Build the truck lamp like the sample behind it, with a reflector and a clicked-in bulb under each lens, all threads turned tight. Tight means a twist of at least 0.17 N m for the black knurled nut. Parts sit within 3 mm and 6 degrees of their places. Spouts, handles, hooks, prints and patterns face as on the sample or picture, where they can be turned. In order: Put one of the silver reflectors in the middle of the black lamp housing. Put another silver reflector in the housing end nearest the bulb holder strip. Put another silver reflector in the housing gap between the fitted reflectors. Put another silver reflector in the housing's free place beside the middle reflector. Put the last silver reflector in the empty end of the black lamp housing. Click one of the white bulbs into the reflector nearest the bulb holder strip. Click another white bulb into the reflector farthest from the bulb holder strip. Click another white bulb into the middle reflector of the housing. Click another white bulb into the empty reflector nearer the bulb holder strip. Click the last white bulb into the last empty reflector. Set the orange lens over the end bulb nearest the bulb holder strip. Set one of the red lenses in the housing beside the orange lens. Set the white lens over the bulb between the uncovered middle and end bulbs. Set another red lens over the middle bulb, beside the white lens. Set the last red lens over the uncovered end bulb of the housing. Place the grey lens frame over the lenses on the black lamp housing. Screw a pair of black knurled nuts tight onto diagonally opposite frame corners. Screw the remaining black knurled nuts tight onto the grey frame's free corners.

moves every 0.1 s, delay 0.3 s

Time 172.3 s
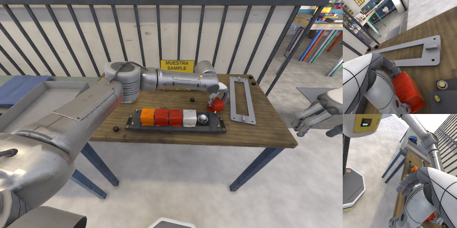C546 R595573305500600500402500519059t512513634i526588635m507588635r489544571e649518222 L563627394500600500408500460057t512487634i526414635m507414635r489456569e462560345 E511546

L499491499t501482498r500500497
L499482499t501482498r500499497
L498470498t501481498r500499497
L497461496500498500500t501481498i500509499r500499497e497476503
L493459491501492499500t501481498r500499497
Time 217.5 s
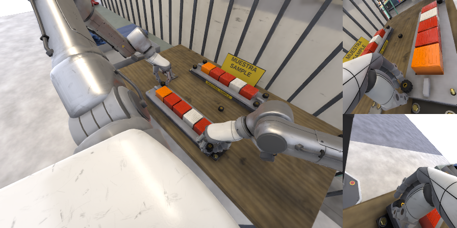C551 R537621306500600500403499524021t516536633i526569635m507577637r489545566e619549239 L488621405500600500403500524022t516465633i526423637m507430635r489457570e426514362 E558552

R494500511i498494499m500491498 L505500483i499510497
R484500506i498491498m500497499 L515500486i499508498m501506499
R483500497t500499500i498492498m500502500 L515499498i500501500m501506498
R489499490i500499500m500503501r500499501 L510499507i501497501m501501499
R494500489t501506499 L506499508t501494499m500499500
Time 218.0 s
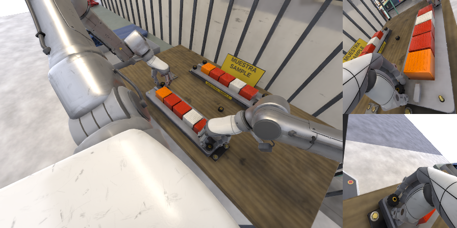C551 R536621312500600500403500524022t515531634i525570635m507567634r489545566e615550244 L490621399500600500403500524023t515470635i525433634m506429636r489457570e426511360 E558552

Rt502511499i501502501 Lt502490498
Rt503515498 Lt502487498
Rt503517498 L503499501t503485497
Rt503519497 Lt503483497
R497500494t504521496 L504499505t503481497
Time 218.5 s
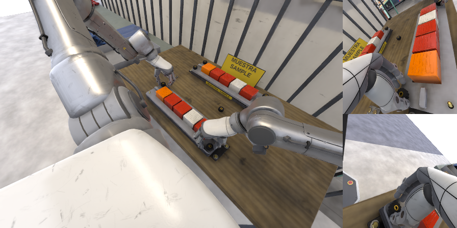C551 R534621310501600500403500524033t514521635i526569635m507570635r489544566e616550244 L492621401499600500403500524032t514478635i526430635m507430635r489457570e427513362 E558552

R496500487t504522496 L504499511t504480496
R502501485t504523495 L498499513t504479496
R512500488t504524495 L488499510t504479495
R515500496t504520495 L484499500t503484496
R511499505 L487497490
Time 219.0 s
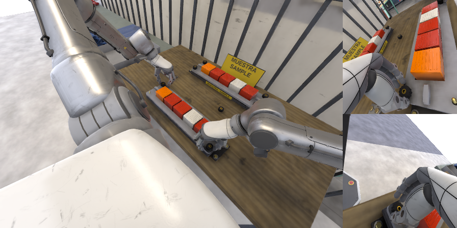C551 R534621307501600500403500524026t515528635i526569635m507570635r489544566e617549241 L492622405500600500403500524024t515470634i526430635m506430635r489457570e427515363 E558552

R507499512t501504498m499493498e496499506 L491498484t501497499i499505499
R505499517t500500499m499489497 L494500479t500499500i500509498e496494495
R499499519t500499500m498487497 L503501481t500501500i499511498
R488499516t500498500m499486496 L513501483t500502501i499511498
R483499507t500499501i497494499m499491497 L516500494t500501501i500503500m502506498
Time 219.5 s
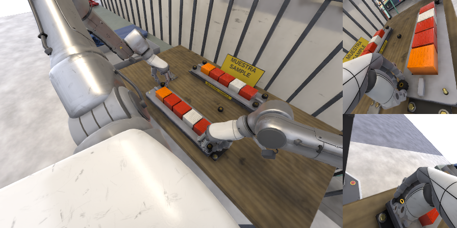C551 R538622309499600499403500523018t517541632i528572636m508578637r489544566e617551241 L487622403500600501403500523019t517460632i526424636m504426636r489457570e426512361 E558552

R485500494t500502500i498497499m500501500 L514499506t500500501i500498500
R490500485i499500500m500505502 L509499513t501495499i500497501
R494501481t502513498 L507500519m500499500
R502502482t503518497i501501500 L501501519t502489498
R512501486t504520496e510498486 L489499512t502487498i500499500
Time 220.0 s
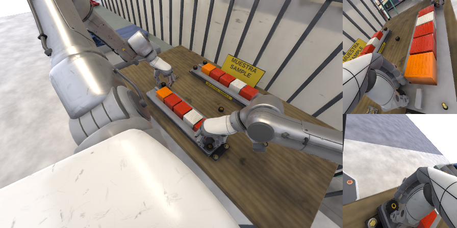C551 R534621311501600501403501524031t514521635i525569635m507567634r489544566e616550244 L492622401499600499403499524027t514474635i525431635m507431635r489457570e427514362 E558552

R515499494t503517496 L483498500t502490498
R511498504 L486497490t500498499
R507500512t499495501 L491499484t499504500i500505499
R506500516t498490502m500489496 L494500481t499506501i501509498
R499499516t498490502i499499500m499488496 L502501482i500511498m501502500
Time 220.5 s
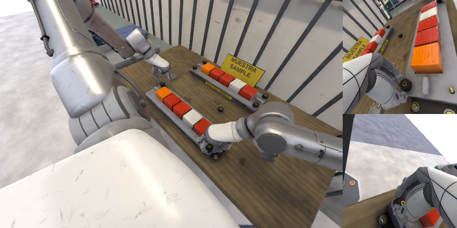C551 R538622307500600500403500524017t517541631i526570635m507578638r489544566e618549239 L488622405500600500403500524021t516463633i525422637m507429635r489457570e426514362 E558552

R488499514i497496499m499488496 L512501484i500509498
R483499504t500498501i496492499m500496499 L516500495i500502500m501507499
R487500492m500502501r500500501 L512499506i500498500m500502499
R492500484t501504500i500499500m500504502 L508498513i500497501
R495501480t502509499i501501500e504495495 L507499518t501493499m500499500
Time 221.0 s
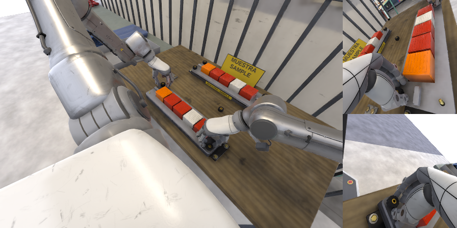C551 R535622313500600500403500524024t515527634i525570635m507566633r489544566e615550244 L491622399500600500403500524025t515472635i526433635m507430635r489457570e426512361 E558552

R502501481t502514498e507496491 L499499516t502490499
R513500486t503517497m500501500 L487498510t502488499
R516499495t502513497 L482498500t502491499
R512499505t501503499 L486498490t500499500r500500501
R507500512t499497501m500493498 L491500484t500503500
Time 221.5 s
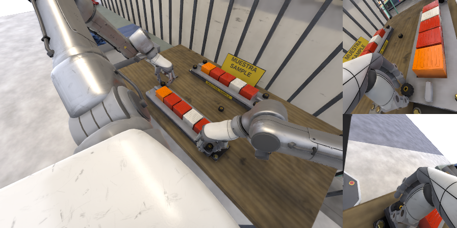C551 R535621306500600500403500524022t515532634i526570635m507570636r489544567e618547240 L490621405500600500403500524021t516468634i526430636m507430635r489457570e427515362 E558552

R506500516t499495501m499490497 L494500482i500509498
R501500511t499496501m499488497 L499501486i499511498
R495500502m499489496 L506502496t500501500i499509497m501504499
R492500495i496492498m500493497 L508502500i499508498m501506499
R495500494i497493498 Lm501504499
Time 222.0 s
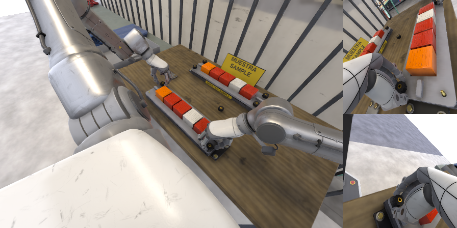C551 R538621310499600500403499523026t516532634i528576636m507572636r489544567e617549241 L487621402500600501403500523026t515468634i526427636m505425636r489457571e426511360 E558552

Rm500498500 Lm501502499
R499499497m500499501
Rt500499500i500498500m500501501 Li499501500m501501500
R499498496t500498500i500500499m501504501 L500498500t500502500i499498500m501499500
R499498496i500501500m501506501 L500497500t500503500i499497500m501498500
R499498496500495500500m501506501 L500497500500495500500i500497500m500498500
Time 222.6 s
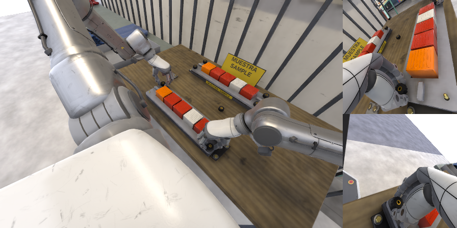C551 R537621309500600500403500525022t515530634i525570635m506566634r489544567e617548241 L489621402500600500403500525022t515470634i526432635m507430635r489457571e426513361 E558552

R499499497500489500500i501501501 L500498499500489500500t500501500i500497500m499498500
R499499498500484500500i501502500r500500502 L500499499500484500500
R499499499500482500500r500500503 L500499498501482500500t500499500
R499499499500482500500i500501500 L500499498501482500500
R499500499500482500500 L499500498500482500500
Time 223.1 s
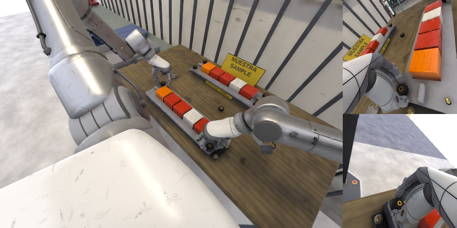C551 R536621309500600500401500512027t515529634i525571635m507573635r489544568e616550243 L489621402500600499401500511028t515472634i525428635m507428635r489457571e426511360 E558552

R500500499500487500500r500499501 L500499499500487500500
R499499499500494500500 L500499498
hold
Li501500501
hold
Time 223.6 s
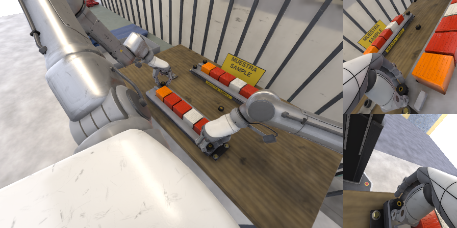C551 R536621309499600500401499487028t515528634i525572635m507573635r489543571e612554247 L490621402500600499401500486028t515471634i525427635m507427635r489457571e424508357 E558552

hold
R500500498
hold
R500500498
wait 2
Rt500502500i500498500m500497500 Lt500497500i500504499m500502500
Rt501505500i500495500m500495500 Lt501495500i500507499m500505500
Rm500495500 Lt501495500i500506500
Rt500499500i500495500m500494500 Lt500500499i500504500m500505500
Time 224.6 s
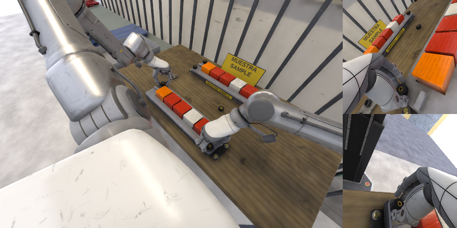C551 R536621309500600500401500487028t515528634i525572635m507573635r489543571e612554247 L490621402500600500401500487028t515471634i526427636m507427635r489457571e424508357 E558552

Rt500499500i500495500m500499500 Li499499500m500505500
Ri500495500 Lt500496500i499502500m500501500
Rt501510498i499497499m499494498 Lt502480495i498509497m500506497r500500498
Rt503524493i498491497m499487495r500501497 Lt503470490i498515495m499511494r500500497
R500500499500501500500t503530489i498488495m499485493r500500497 L499499499500501500500t503470489i498515495m499512494r500500497
R500499499500508500500t503529490r500500497e503495497 L500499499500508500500t503471490r500500497
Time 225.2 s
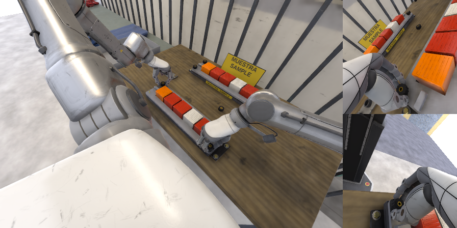C551 R536621309500600500401500487022t515529635i526566636m507569636r489543571e612554247 L490621402500600500401500487021t515470635i526433636m507433636r489457571e424508357 E558552

R500499498500516500500t503531488i498486494m499484492r500500497 L500499498501516500500t503471489i497516494r500500497
R500499498500521500500t504535486i497485494m499482492r500500497 L500499498501520500500t503469488i497517494m500513495r500500497
R500499499500521500500t504538483i497484493m498480490r500500497 L500499498500521500500t504465486i497519493m500514494r500499497
R500499499500521500500t504538483r500501497 L499499499499521500500t504462483i497521492m500516492r500499497
R500499499500521500500t504537483r500501497e507486492 L499499499500521500500t504461483r500499497
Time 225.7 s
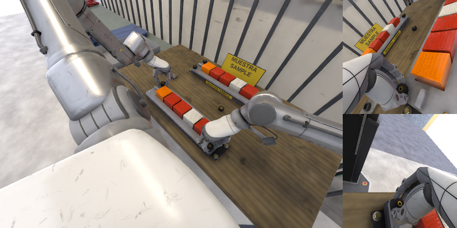C551 R536621309500600500400500501018t515532634i526564635m507568635r489544567e615551244 L489621402500600500400500501018t516467634i526433636m506434635r489456566e426509359 E558552

R500499499501521500500t504537483r500501497 L499499498500521500500t504461483r500499497
R500498498501521500500t504536484i495483493r500501498 L500499498500521500500t504462483
R499498498500522500500t503536484r500501498 L500499499500522500500t504462483r500499498
R500498499500520500500t503536484r500501499 L500499498500520500500t504462483m498517492r500499499
R500498499501513500500t503536484r500501499 L499499498500513500500t504462483i495521491
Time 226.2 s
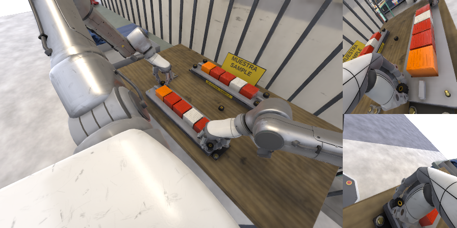C551 R536620309500600500407500537016t516533634i527564635m504567635r489545562e618544240 L489620402500600500407500536017t516467634i527434636m507434635r489455561e427515363 E558552

Rt503536484 Lt504462483m499515493
Rt503536484m502480490 Lt504463483i495522491
Rt503536484 Lt504463483
Rt502536484 Lt502473490i496516494m500511495
Rt502536484m498480491 Lt500492498i499505499m500503499
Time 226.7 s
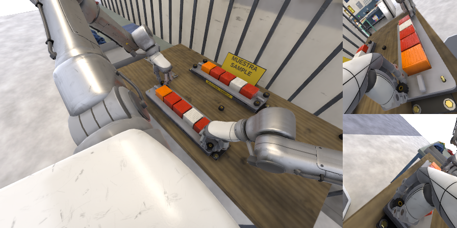C551 R536620308500600500417500555016t516533634i525564635m504567635r489546560e619546237 L489620402500600500417500555016t516466634i527433636m505435634r489454560e428518365 E558552

Rt502536484 L500500497t500501500i501500500m500499500
Rt502536484 L500500498i501500500
Rt502536484m498479490 Lt500500499i501500500m500499500
Rt502536484 L499499498t500500499i500499500m500499500
Rt502536484 L499498498t500502500i500497500m500496500
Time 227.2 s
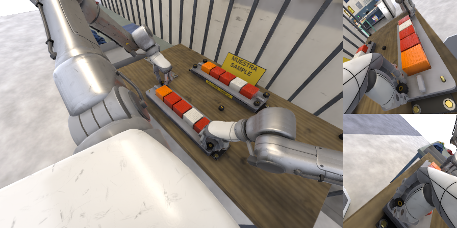C551 R536620309500600500417500556017t516533634i526564635m507568636r489546560e620546237 L489620402500600500417500556020t515469634i527431636m505434635r489454560e428519365 E558552

Rt502536484 L500497498t499506500i499492499m501491500r500501504
Rt502536484 L500495498i499494499m501490500r500501506
Rt502536484 L500490499500500500500t500503500i499497499m502494500r500501507
Rt501536484 L500483499i499500500m501499501r500501506
Rt501536484 L500473499t500499500r500501505
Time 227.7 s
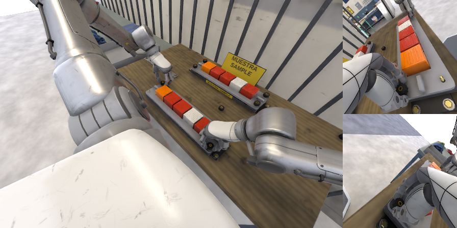C551 R536620308500600500417500555017t516533634i525564635m505567636r489546560e620546237 L489619402500600500417500556032t515474634i527425635m506426635r489455564e428518365 E558552

Rt501536484 L500465498r500501503
R500499499500501500500t501536484 L500461499m500501500r500501502
Rt501536484 L500462499
Rt500536484 L499470499
Rt500536484m501479490 L499480499
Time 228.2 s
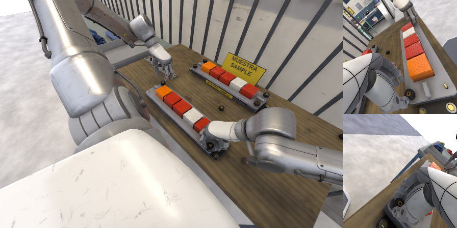C551 R536620309500600500417500555016t516533634i525564635m504567636r489546560e620546237 L489606402500600500417500556033t515474634i526425635m507425635r489456571e427510361 E558552

Rt500536484 L500490499
Rt500536484
Rt500536484m500480490
Rt500536484
Rt499536484
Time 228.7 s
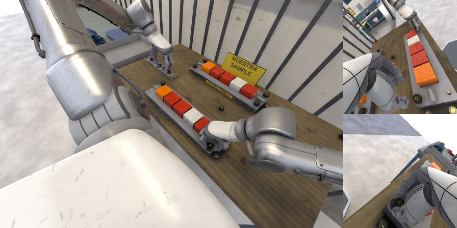C551 R536620309500600500417500555017t516533634i525564635m506567636r489546560e620546237 L489597402500600500417500556032t515474634i526425635m507425635r489457571e427506358 E558552

Rt499536484
Rt499536484 L501498498
Rt499536484 L507498499501501497500
Rt499536484 L516497501503501493500
Rt499536484 L527496503504502488500
Rt499536484 L539494505506502483500
Rt498536484 L549491507508502479500
Rt498536484 L556487509510502476500
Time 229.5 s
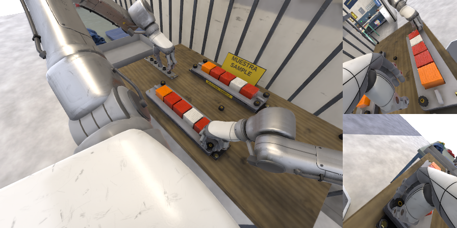C551 R536620309500600500417500555017t516533634i525564635m505567636r489546560e620546237 L496596403509600503419506558032t515474634i526425635m507425635r489457571e427508359 E558552

Rt498536484 L561482511511500474500
Rt498536484 L564479512512498473500
Rt498536484 L565478513513495473500
Rt498536484 L564479514513493475500
Rt497536484 L561482513512491479500
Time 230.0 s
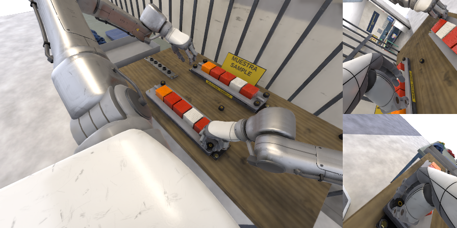C551 R536620309500600500417500555017t516533634i525564635m505567635r489546560e620546237 L527589409548586517427529562032t515474634i526425635m507425635r489457571e429517365 E558552

Rt497536484 L557487509511490483500
Rt497536484 L553495503509490488500
Rt497536484 L549506497507490495500
Rt497536484 L543518494505491504500e522527515
Rt497536484 L535527493502493514500e528523515
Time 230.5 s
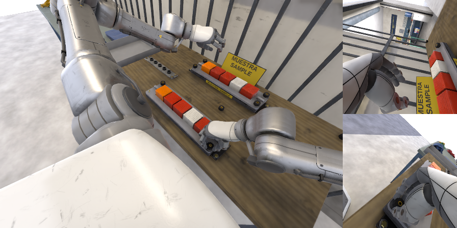C551 R536620309500600500417500555017t516533634i525564635m505567636r489546560e619546237 L559581416569561539430542558032t515474634i526425635m507425635r489457571e436528372 E558552

Rt496536484 L524531493500495521500e528520513
Rt496535484 L513531492497498524500e527518511
Rt496535484 L506530480494503526500e528515510
Rt496535484 L503524471493508526500e530510509
Rt496536484 L501518463492512525500e530510508
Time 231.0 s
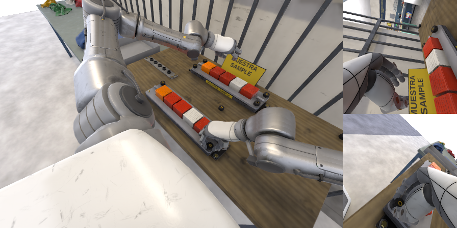C551 R536620309500600500417500555017t516533634i525564635m505567635r489546560e619546238 L573595414548574547417521551032t515474634i526425635m507425635r489457571e448540379 E558552

Rt496536484 L498512456491517524500e530510507
Rt495535484 L495505452490521522500e530509506
Rt495536484 L493499451490523519500
Rt495536484 L492493452490524516500
Rt495536484 L490489456490524514500
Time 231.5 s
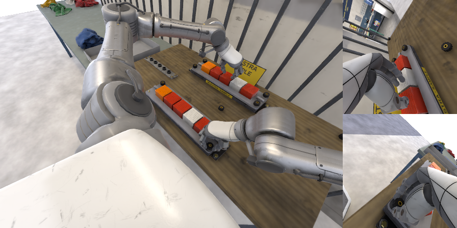C551 R536620309500600500417500555017t516533634i525564635m505567635r489546560e619547238 L572606395521594528429495570032t515474634i526425635m507425635r489457571e461544382 E558552

Rt495536484 L489487461491523512500
Rt495535484 L489485467492521509500
Rt494535484 L490486472493519507500
Rt494535484 L491488478494516506500
Rt494535484 L493490484495512504500
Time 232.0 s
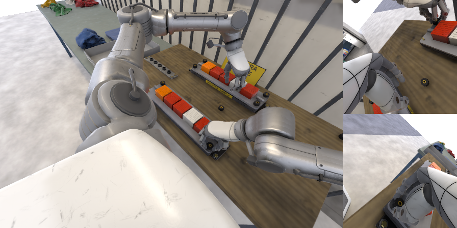C551 R536620309500600500417500555017t516533634i525564635m505567635r489546560e619546238 L566601373506600508465495593032t515474634i526425635m507425635r489457571e471545383 E558552

Rt494535484 L496492489496508503500
Rt494535484 L497496494
Rt494535484
Rt493535484
Rt493535484
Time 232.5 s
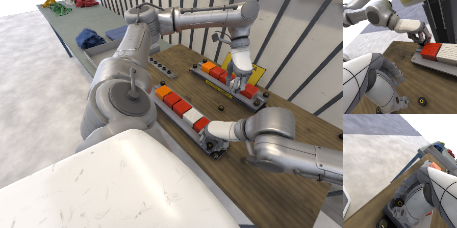C551 R536620309500600500417500555017t516533634i525564635m505567635r489546560e619546238 L563597365500600500484500599032t515474634i526425635m507425635r489457571e476545383 E558552

Rt493535484 L500499499
Rt495520493i498490496m501488495 L500503499t499504500i500497500m500496500e503498501
R501499499t499502500i500499500m500499500 L500510499t499505500i500495500m500495500
R501500499t500499500i500501500m499500500 L500521499i500496500
Rm499500500 L500534498
Rt500500499i499501500m500500499 L500542498
R500499499t500499500i499501500m500500499 L499545499
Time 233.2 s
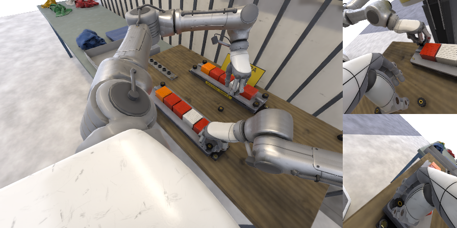C551 R536622309500600500417500556019t515531634i526565635m506568636r489546560e619548238 L563602366500600500483500599040t514477634i526421635m507421635r489457571e476548383 E558552

Rt499496500i499504500m500504500 L499540499
R500498499t499494500i500510500m501508500r500498505 L500530499
R500494499t499492500i500515499m501511499r500497507 L500518498
R500488498i500511500m501507499r500497507 L499507498
R507482499500503500500i500504500m501503500r500499506
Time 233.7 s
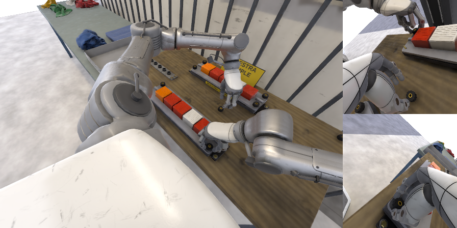C551 R536622309500600500417500556026t515528634i525569635m505572636r489546560e619548237 L562623365500600499483501599042t514478634i526420635m507420635r489457571e477559383 E558552

R520480500500508500500
R534483502500513500500r500501503
R546491503500516500500
R553496504500519500500
R555499505500520500500
